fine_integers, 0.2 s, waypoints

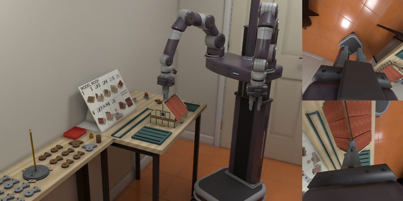R 459 -201 186, 0 0 -100, -41 91 0, 3. L 331 346 259, -3 -2 -100, 68 -73 -1, 28. Base. Camera 1748 1300 948, -57 -73 -37, -79 62 0
45894,-20117,18572,-6666,30686,-36,294,33130,34568,25866,29156,11535,-544,2845,0,0,0

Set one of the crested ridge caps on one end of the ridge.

45794,-20190,18013,-6642,30746,81,545,33126,34584,25861,29201,11475,-512,2845,-43,-23,5
